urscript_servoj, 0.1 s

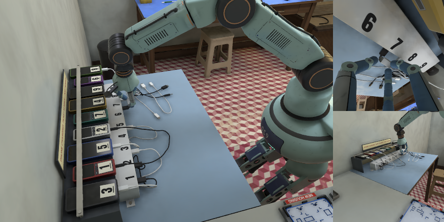R joints 13 40 69 -16 61 75, 569 -208 65, -4 -27 -96, 17 -95 26, 25, tips 0 -36 147, 12 7 147, -12 6 146. Torso joints 203. Base. Camera 615 573 672, -18 -73 -66, -97 25 0
servoj([0.2315, 0.6936, 1.2035, -0.2721, 1.0604, 1.3072])
rq_move(209)
set_thumb([0.000, -0.036, 0.147])
set_index([0.012, 0.007, 0.147])
set_middle([-0.012, 0.006, 0.146])
set_torso([0.203])
set_base([0.000, 0.000, 0.0000])

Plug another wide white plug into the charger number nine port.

rq_move(208)
set_index([0.011, 0.007, 0.147])
set_middle([-0.011, 0.007, 0.147])
set_base([0.000, 0.000, -0.0001])
